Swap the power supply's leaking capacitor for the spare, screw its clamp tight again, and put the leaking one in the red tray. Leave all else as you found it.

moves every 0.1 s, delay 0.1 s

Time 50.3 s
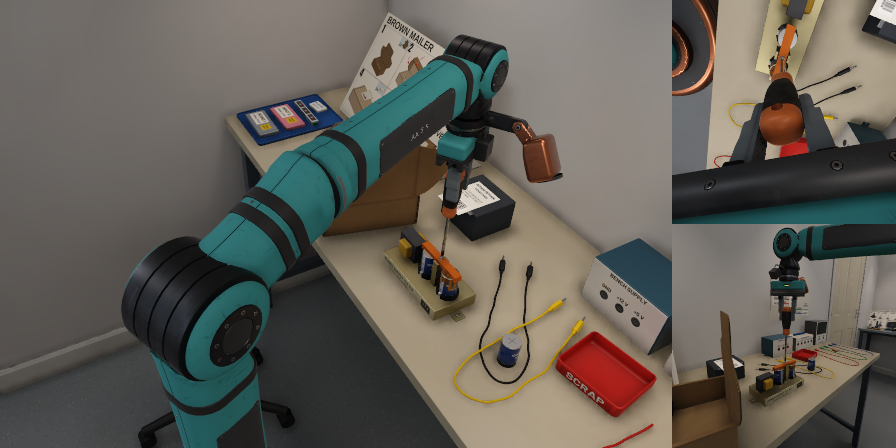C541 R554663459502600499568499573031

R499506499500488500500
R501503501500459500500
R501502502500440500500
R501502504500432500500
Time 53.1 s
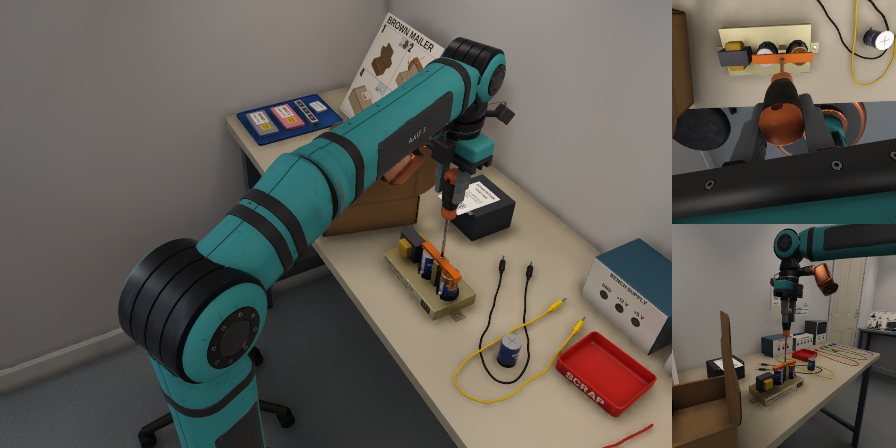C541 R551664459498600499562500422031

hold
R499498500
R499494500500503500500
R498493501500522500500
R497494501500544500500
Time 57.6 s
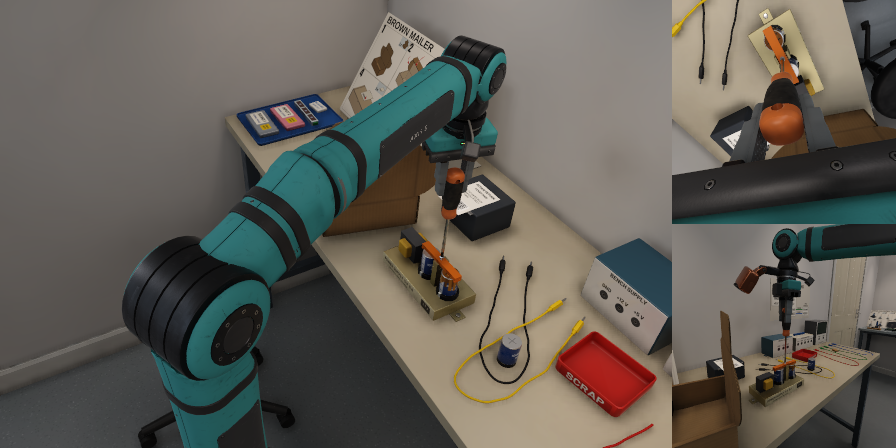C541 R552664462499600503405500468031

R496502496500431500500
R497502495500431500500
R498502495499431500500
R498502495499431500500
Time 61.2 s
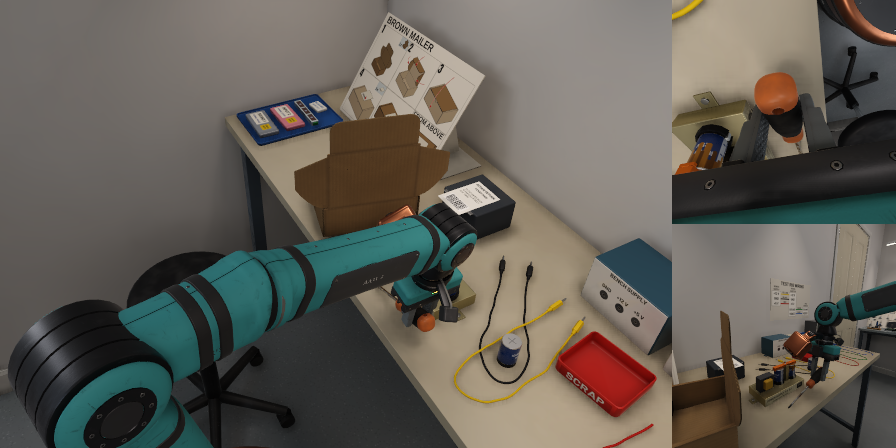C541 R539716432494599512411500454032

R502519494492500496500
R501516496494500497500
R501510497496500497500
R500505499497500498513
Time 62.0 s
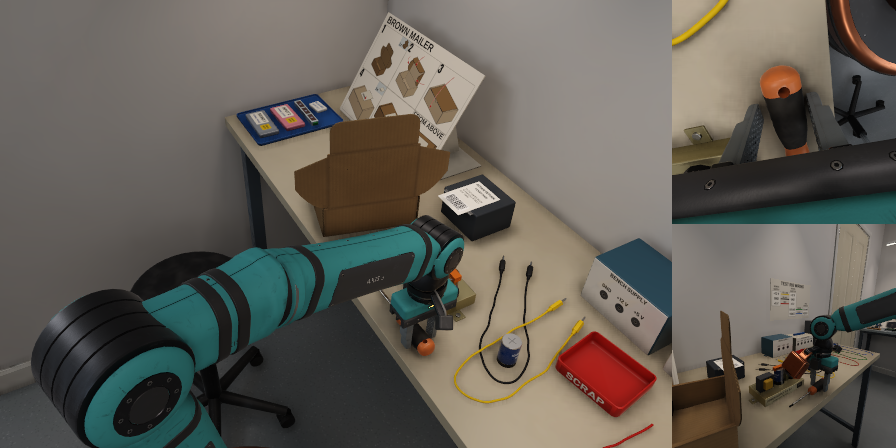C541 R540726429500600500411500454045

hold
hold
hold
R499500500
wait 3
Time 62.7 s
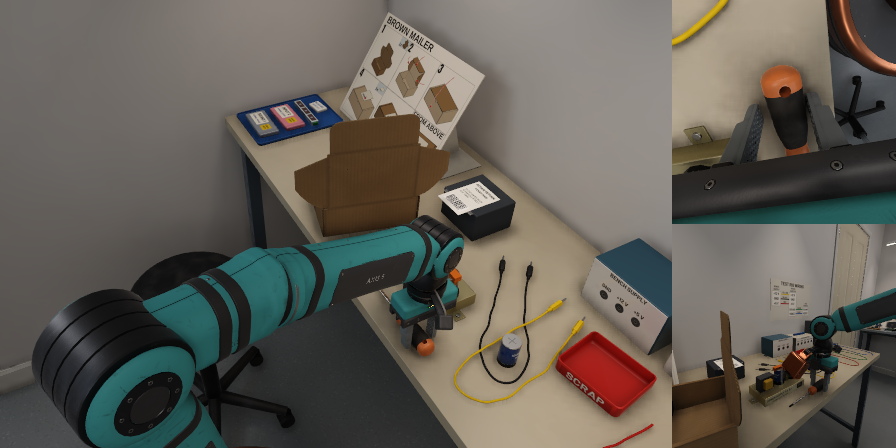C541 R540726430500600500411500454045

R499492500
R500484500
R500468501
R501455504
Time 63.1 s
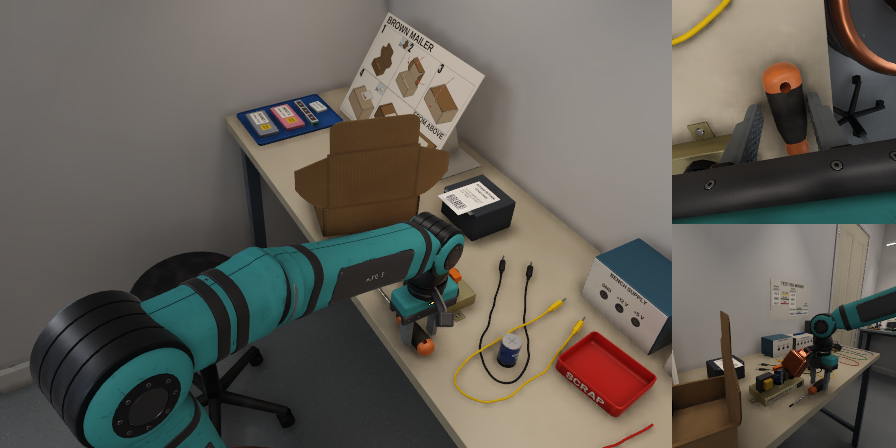C541 R541722430500600500411500454045

R503442511501501501500
R507436520
R514442531501501501500
R521454541501501500500
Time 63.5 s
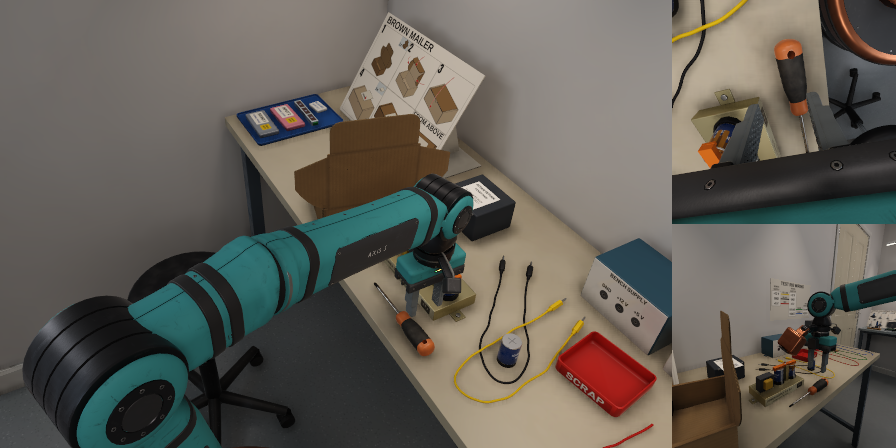C541 R542704434499600501411500455045

R528472550
R531486552500500499489
R527500544499499499500
R520509531
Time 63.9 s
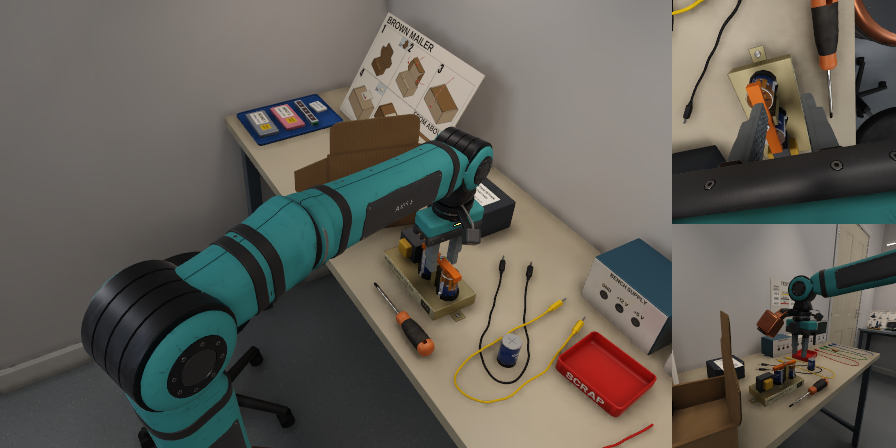C541 R551695450499600501411500455034

R511518516499499499500
R504524505
R501524500500499500500
R499519499
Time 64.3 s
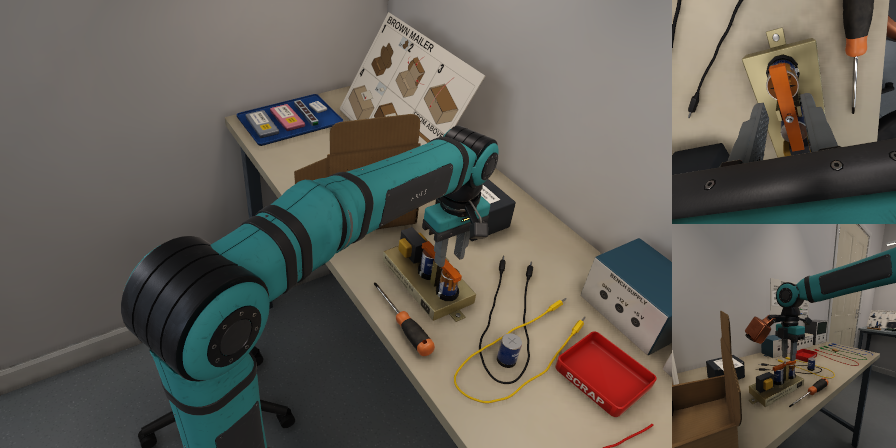C541 R555701456500600500411500454034

R499510499
R499504499500500500466
hold
hold
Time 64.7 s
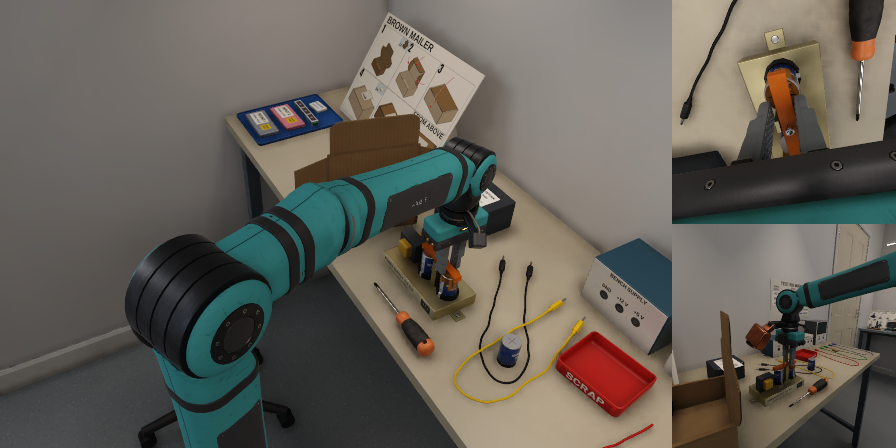C541 R555706456500600500411500454016

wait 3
R500496500
R500494500
hold
hold
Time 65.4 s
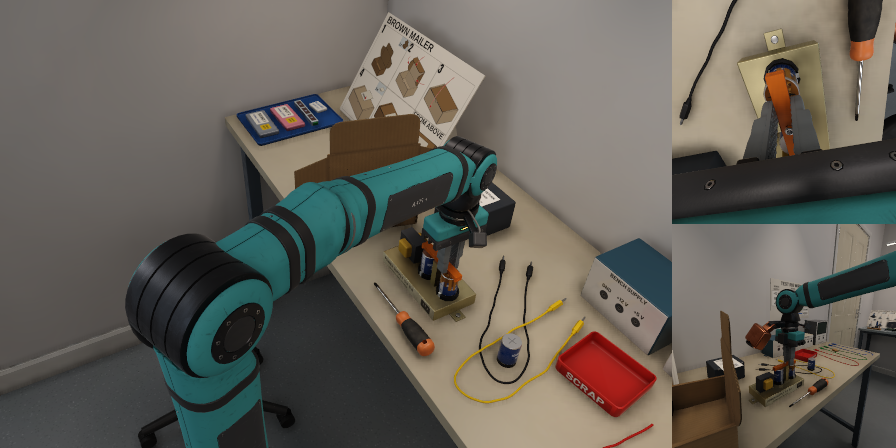C541 R555705456499600499411499454015

hold
R499498499
hold
hold
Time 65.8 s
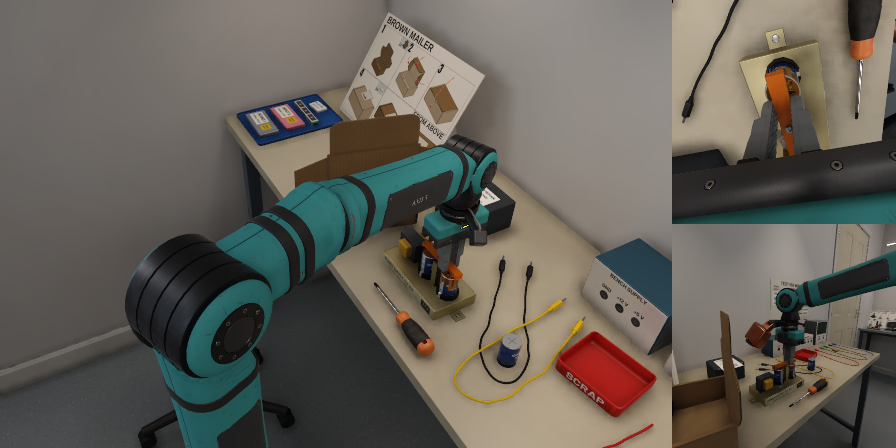C541 R555704456500600500411500454015

hold
hold
R499498498
hold
hold
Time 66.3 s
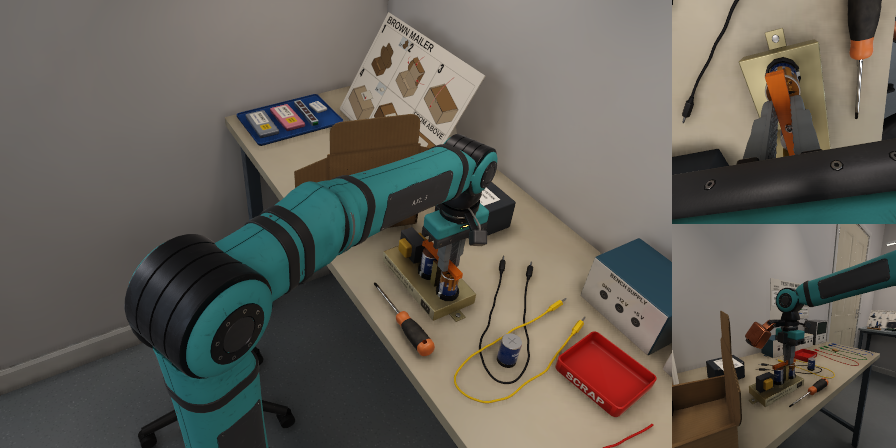C541 R555704456500600500411500454015

R499499499
R499498499
R499493499
R499486499501500500500
R501478498502502501500
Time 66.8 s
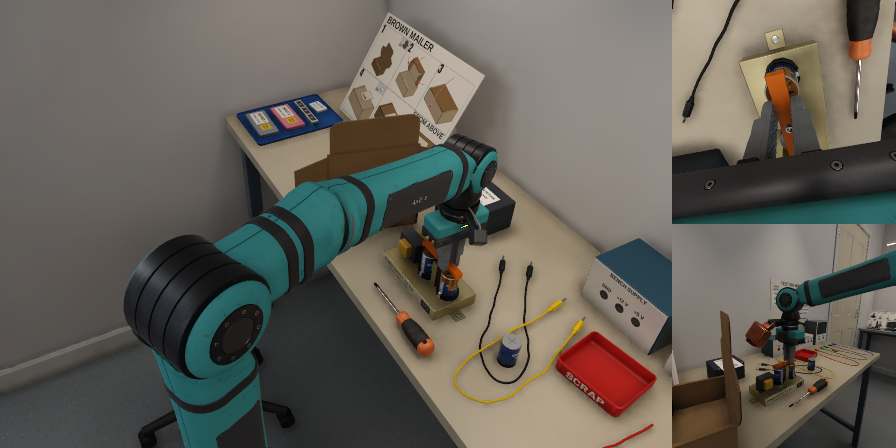C541 R555703456500600500411500454015

R505474498504503501500
R516473501507505500500
R526478506508505498500
R531489513507504498500
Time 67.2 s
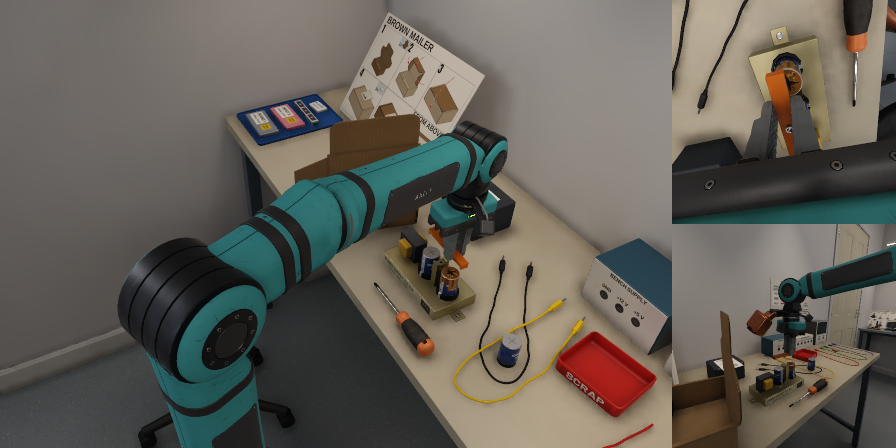C541 R558695456499600505410501457015

R531505519504502498500
R527525526499500499500
R524542530495499499500
R520553531492498500500
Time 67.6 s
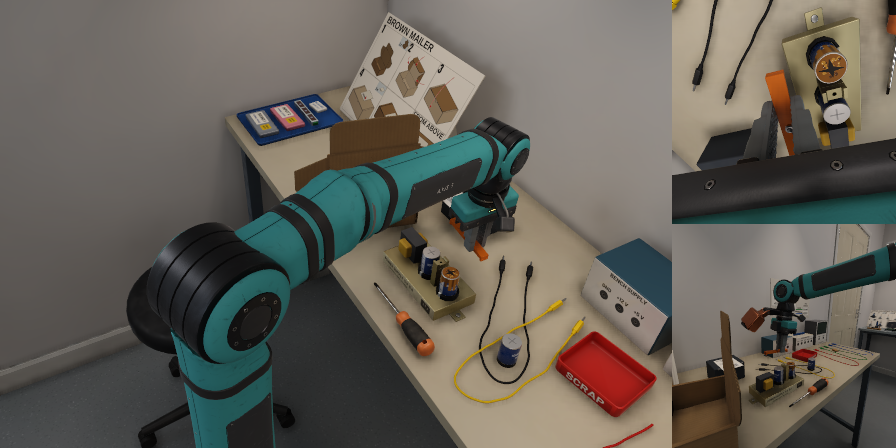C541 R569698463501600508409504459015

R517555527493498501500
R511551518495498501500
R506543509
R501531502
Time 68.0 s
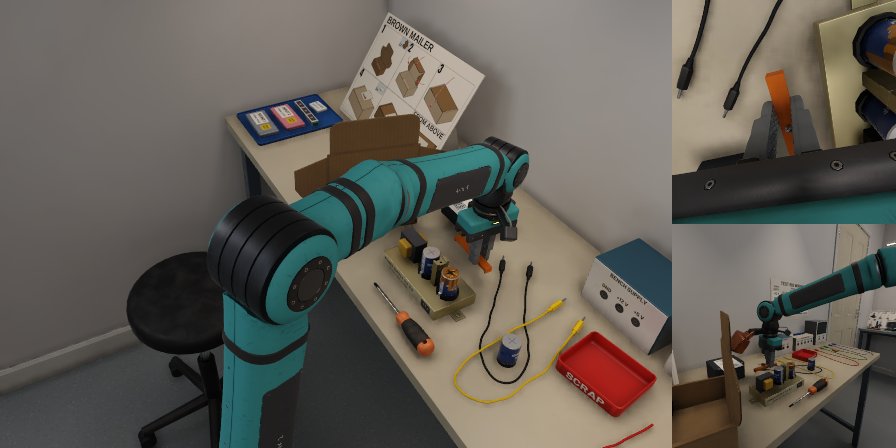C541 R575717472500600500410500457015

R499521500
R499513499
R499508499
R499505499
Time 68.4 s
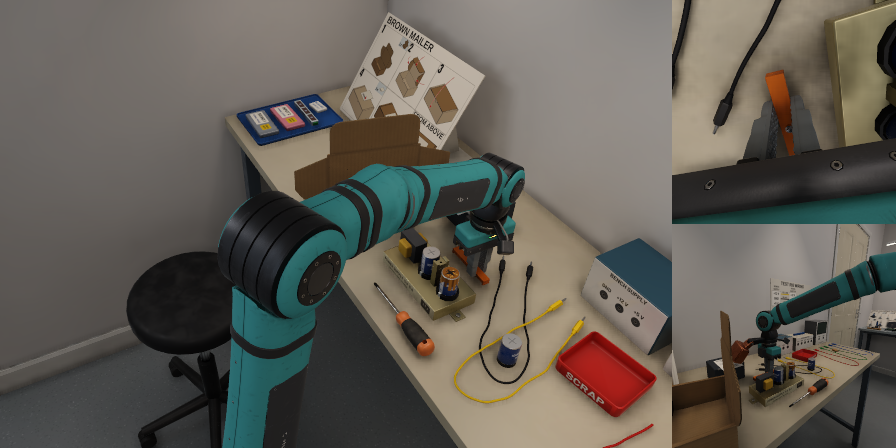C541 R575725472500600500410500457015

R499501499500500500519
hold
hold
hold
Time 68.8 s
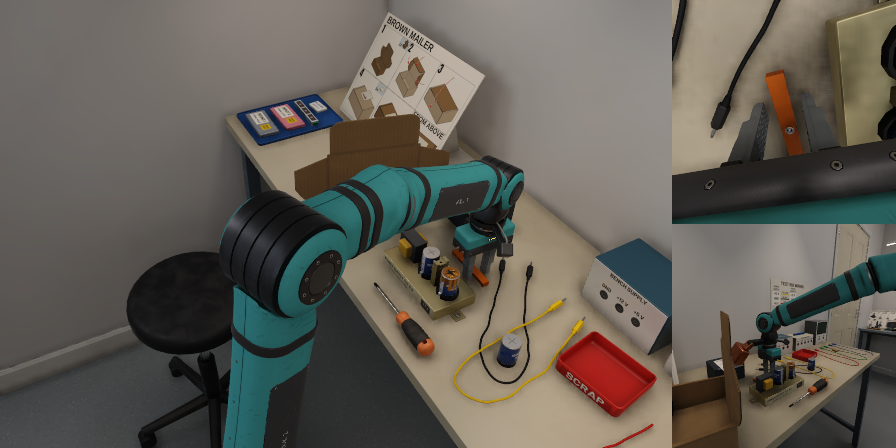C541 R575726472500600500410500457034

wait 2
R499492499
R499484499
R498469498
R497456496
R492444490500499501500
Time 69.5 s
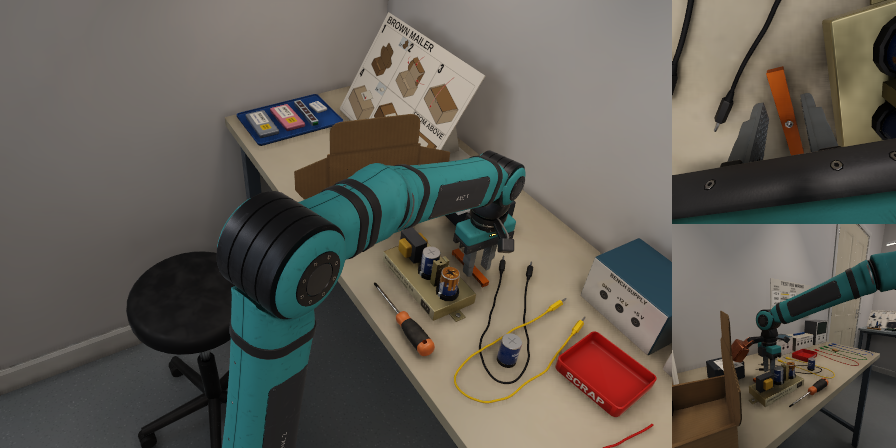C541 R574722472500600500410500457034

R486438484500498502500
R479440477500497502500
R474448472501497501500
R468469466500498500500
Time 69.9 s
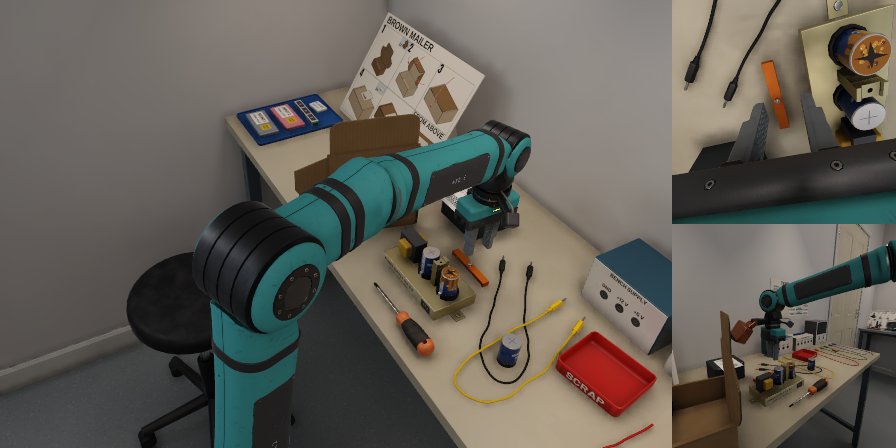C541 R571703468498600500411499455034

R464490462500499499518
R468513467499500498500
R476527476
R487534487
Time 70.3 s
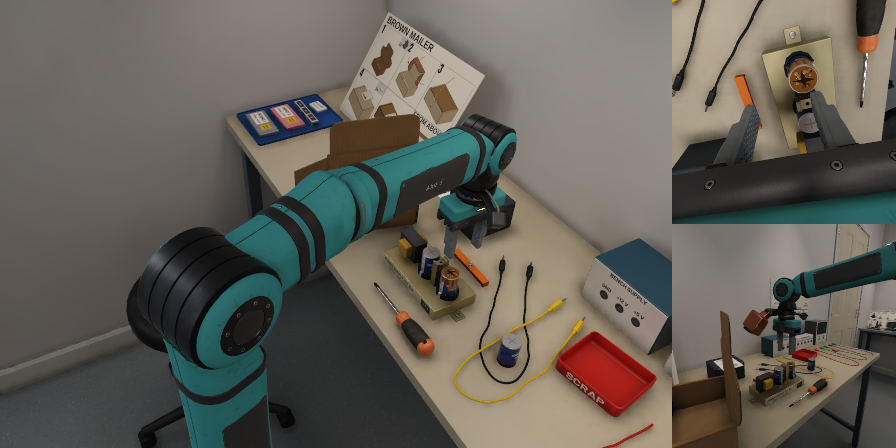C541 R560696456499600500411500454052

R494534494
R497528498
R498522499
R499513500
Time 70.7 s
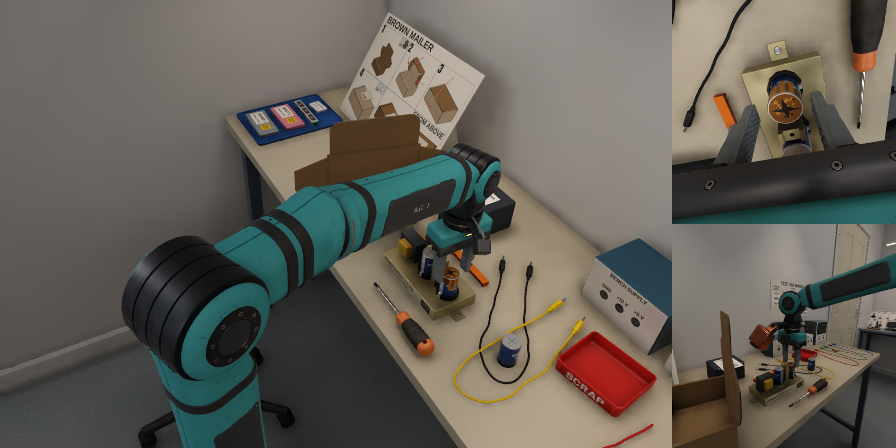C541 R557708453500600500411500454052

hold
hold
hold
R499498499501500500460
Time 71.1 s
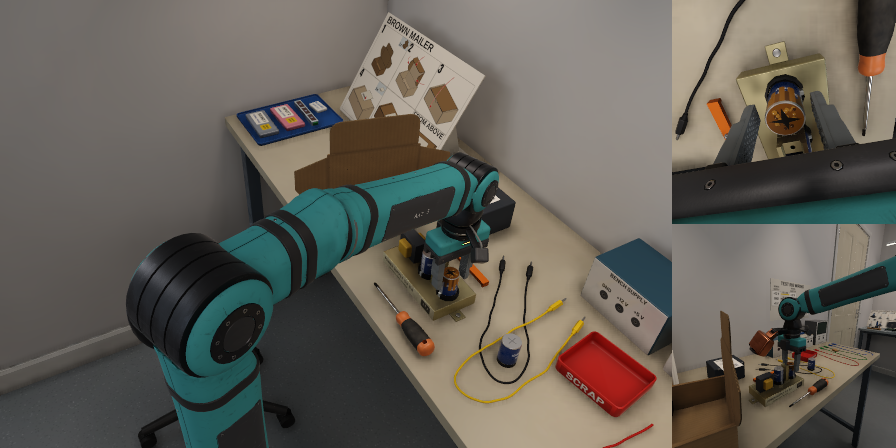C541 R557712453500600500411500454052

R499498499501500500460
R499499499500500500460
R500499499500500500490
R500499499500500500490
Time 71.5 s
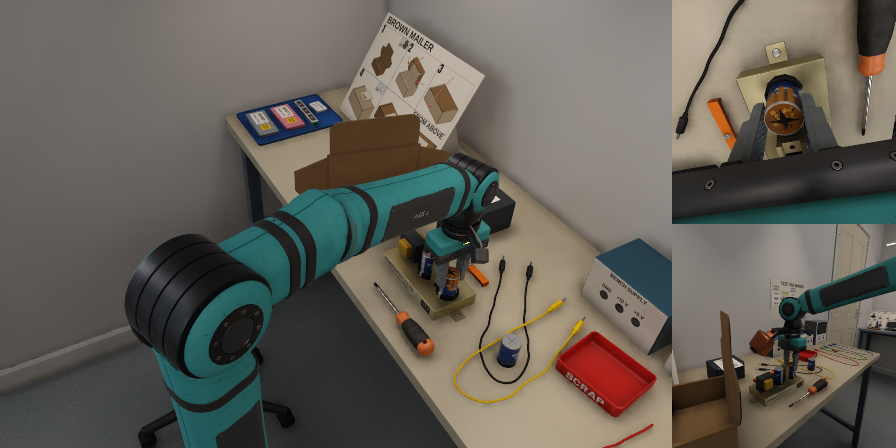C541 R557711453500600500411500454034

R499499499500500500490
hold
R499499499
hold
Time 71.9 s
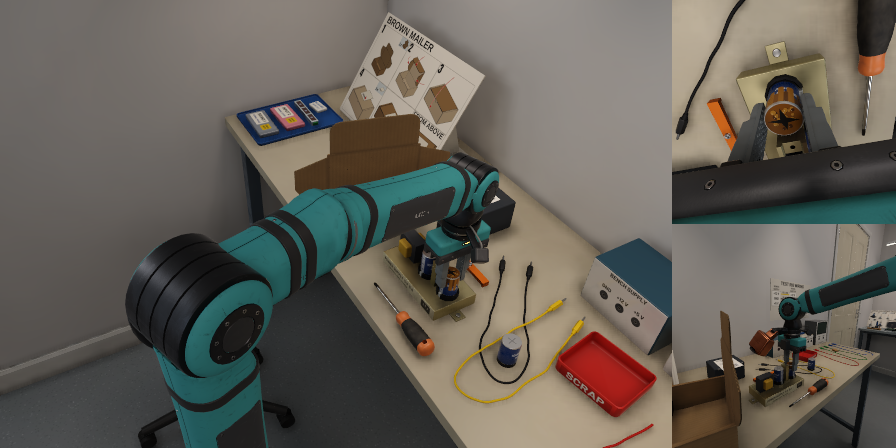C541 R557711453500600500411500454034

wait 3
R499493499
R499485499
R499473499
R499462499500501500500
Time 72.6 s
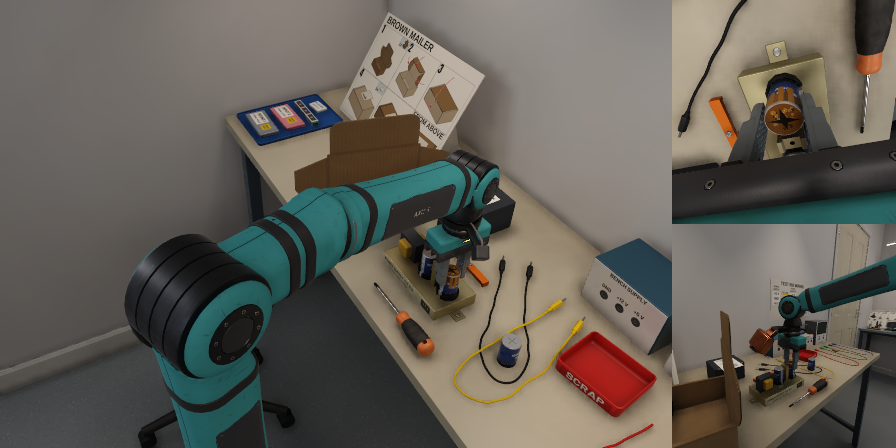C541 R557709453500600500411500454034

R501450497500504501500
R505443494499511502500
R514449487499526504500
R523464480499542505500
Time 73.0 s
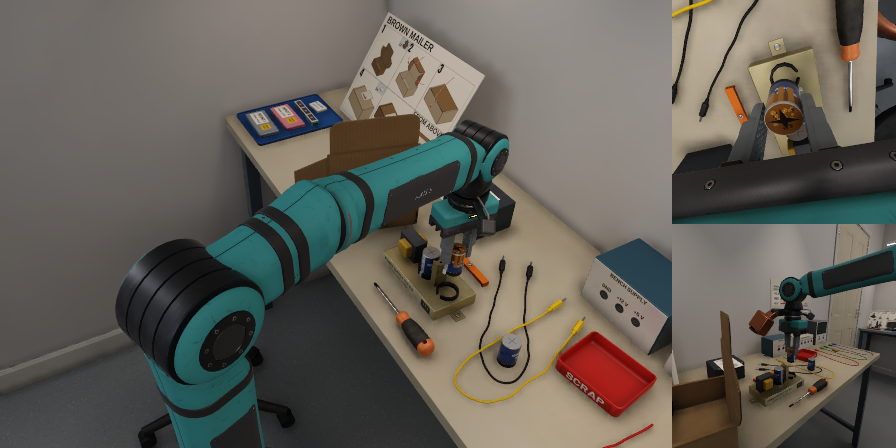C541 R558693452498600500408498460034

R535485473499554504500
R542500469500560502500
R547509467500562500500
R549512467500563498500
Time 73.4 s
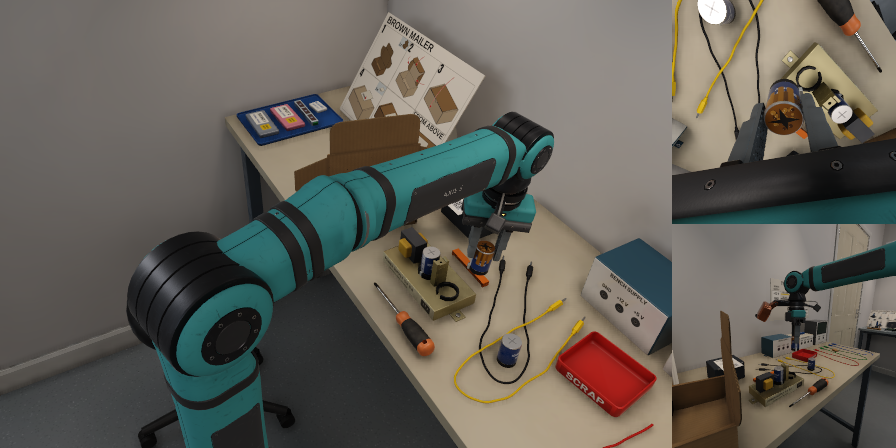C541 R569688444493600502402493521034

R549513466499563498500
R549513466499563498500
R549513465498563498500
R550512465498563498500
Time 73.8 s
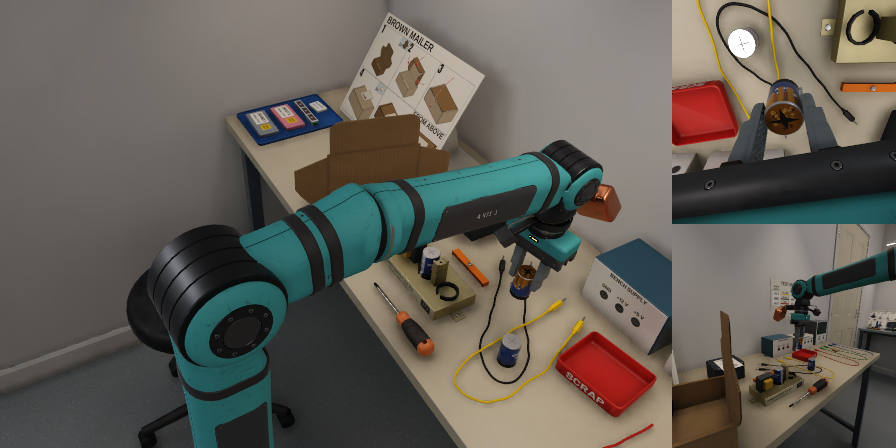C541 R586692433497600505442494582034

R550512464497563499500
R551511462497562499500
R551511460497562500500
R550511461497561501500
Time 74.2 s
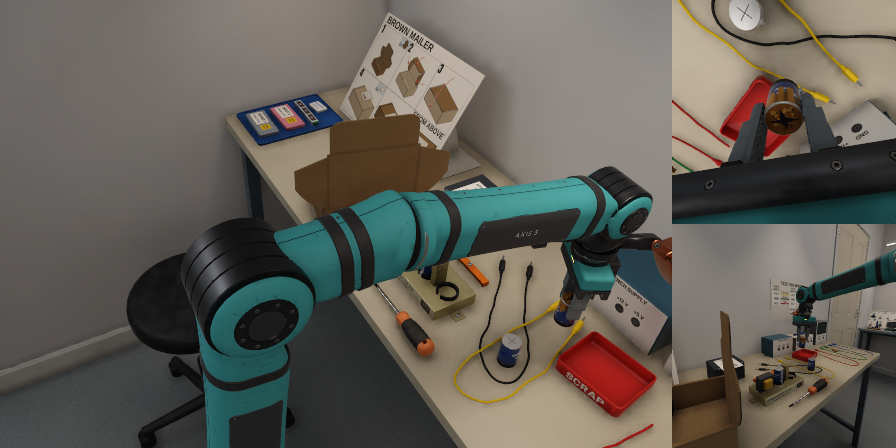C541 R603696421501600503513497599034

R544513465498554501500
R535516472498543501500
R521519482498526500500
R510519491499513500500
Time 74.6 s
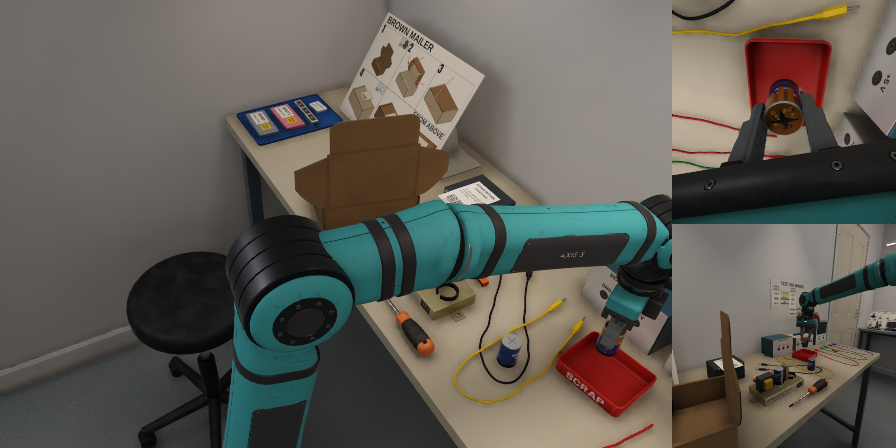C541 R618701410500600501567499574034

R502513497
hold
R499501500
hold
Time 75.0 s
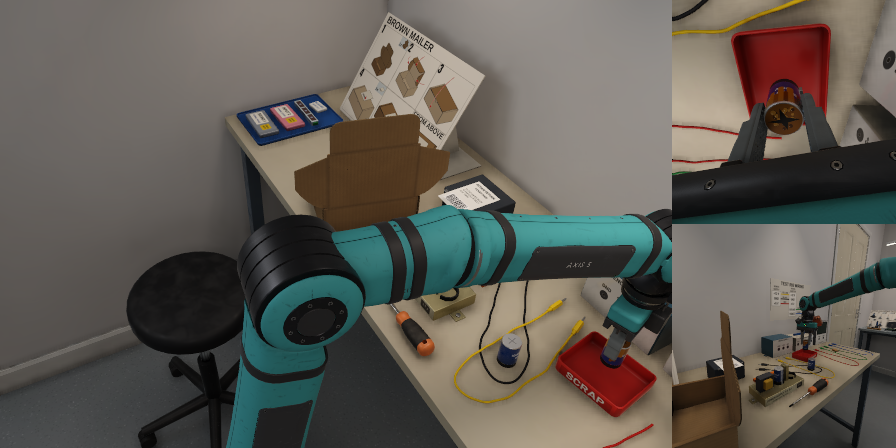C541 R619706409500600500572500569034

hold
hold
R499505500
R500513500
R500522500
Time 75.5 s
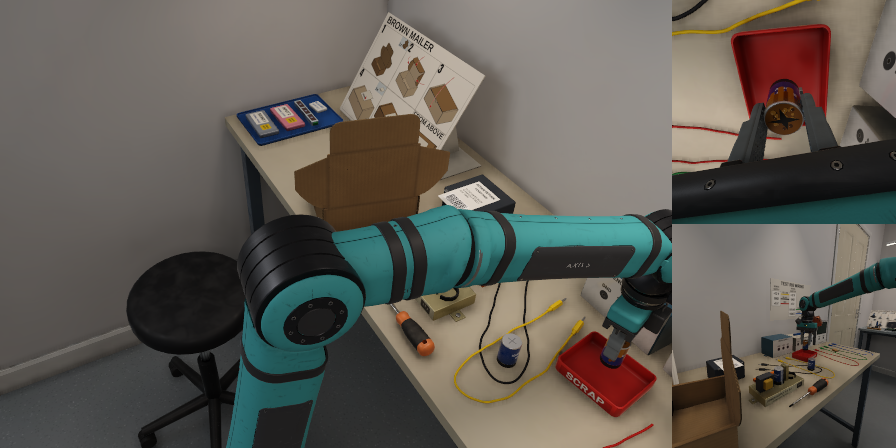C541 R619706409500600500572500569034

R501527500
R500524500
R499519500
R499510500
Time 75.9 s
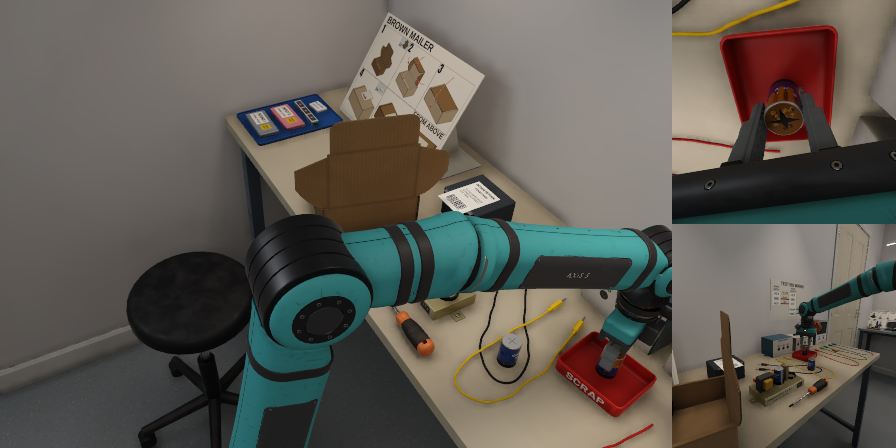C541 R620716409500600500572500569034

R499504500500500500520
hold
hold
hold
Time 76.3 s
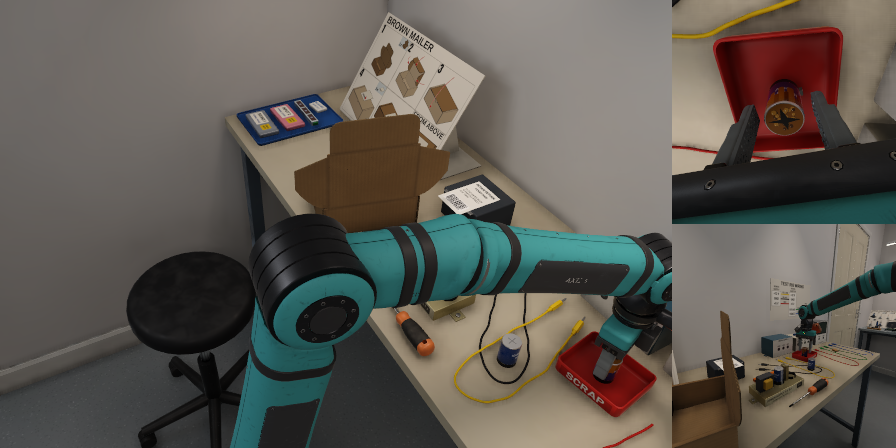C541 R620718409500600500572500569054

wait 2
R499492499
R499485499
R499472499
R498465500
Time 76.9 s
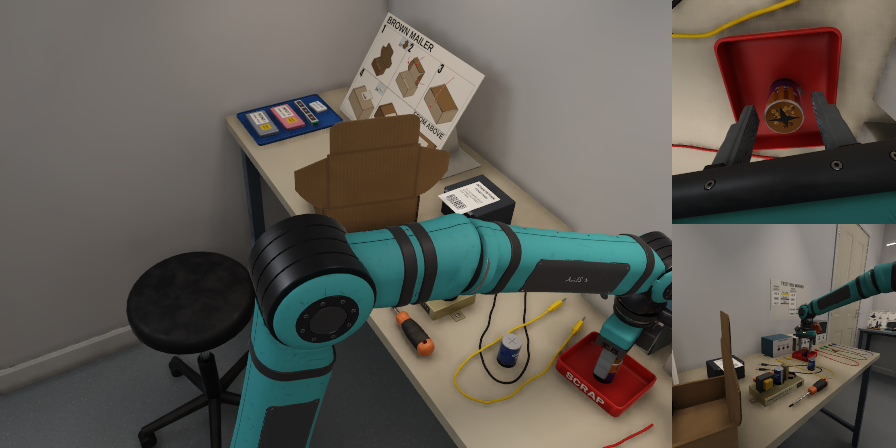C541 R620716409500600500572500569054

R492468502499501499500
R481478505498502499500
R464489508498503499500
R449494511499504500500
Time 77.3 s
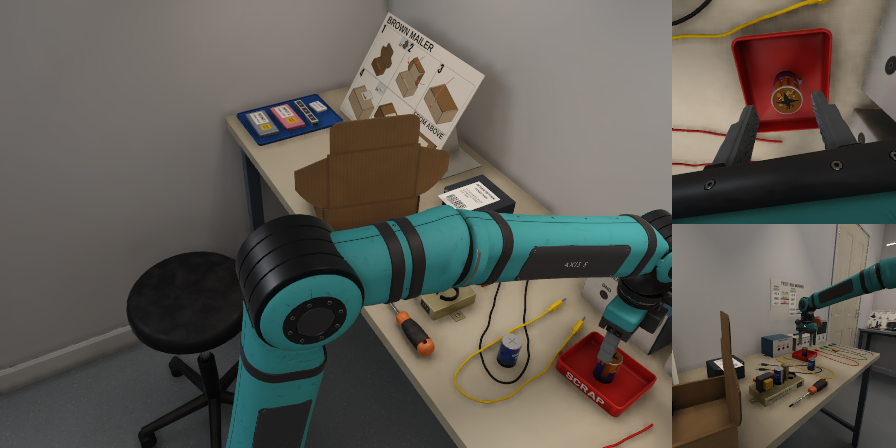C541 R618706410501600499573500569054

R437496513501505501500
R431496514501505502500
R432494514
R437493513501501501503
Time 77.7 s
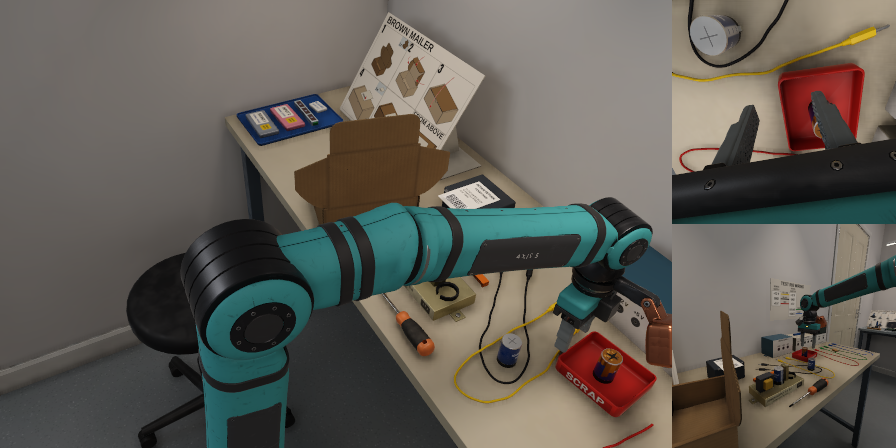C541 R599705414500600499576500565054

R452496510
R468503506501498500500
R484510503501498500500
R494513501
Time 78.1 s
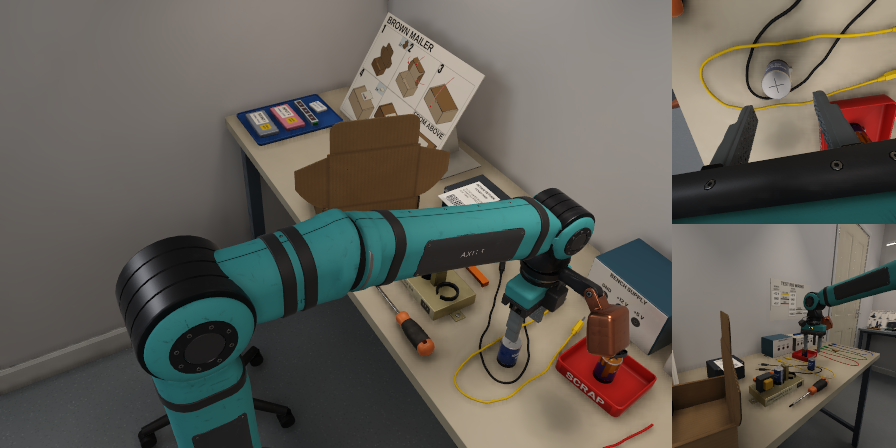C541 R581704418500600500577500564057

R497510500
R499505500
hold
hold
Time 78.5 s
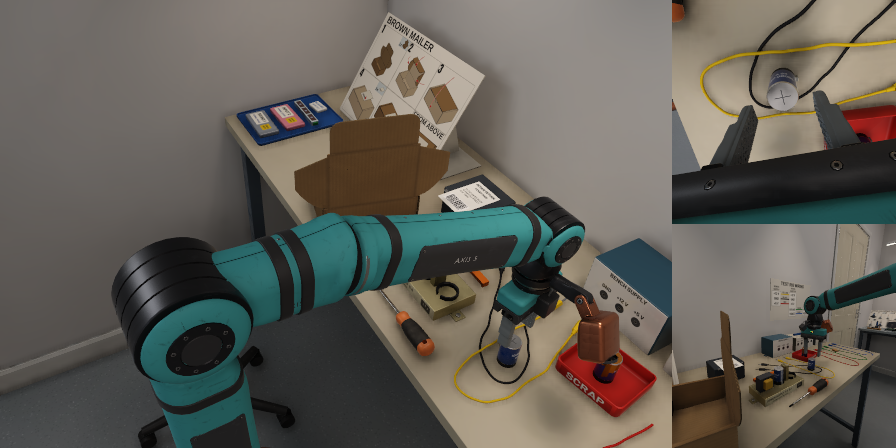C541 R580708418500600500576500565057

R499504499
R499510499500501500500
R499519499
R498523499
R498523499
